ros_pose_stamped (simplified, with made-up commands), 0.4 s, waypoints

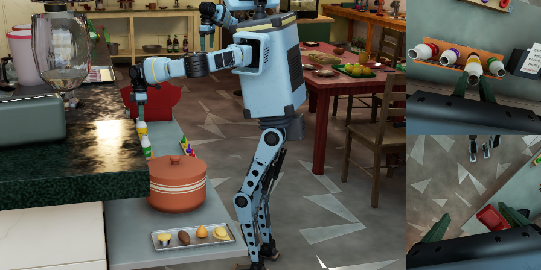R 388 -189 419, 0 1 -100, 0 100 1, 110. L 416 517 212, 0 0 -100, -57 82 1, 26. Base. Camera -724 2491 917, 37 -87 -33, -92 -39 0
right_pose: {position: {x: 0.3884, y: -0.1894, z: 0.4193}, orientation: {x: 0.001, y: 1.000, z: 0.003, w: 0.001}}
right_gripper: {position: 0.1100}
left_pose: {position: {x: 0.4165, y: 0.5173, z: 0.2123}, orientation: {x: 0.301, y: -0.953, z: -0.002, w: 0.002}}
left_gripper: {position: 0.0255}
base: {forward: 0.0000, left: 0.0000, turn_left: 0.000}

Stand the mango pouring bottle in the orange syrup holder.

right_pose: {position: {x: 0.3884, y: -0.1895, z: 0.4196}, orientation: {x: 0.001, y: 1.000, z: 0.003, w: 0.001}}
left_pose: {position: {x: 0.4132, y: 0.5134, z: 0.2029}, orientation: {x: 0.301, y: -0.953, z: -0.002, w: 0.002}}
left_gripper: {position: 0.0215}
base: {forward: -0.0001, left: 0.0000, turn_left: 0.000}
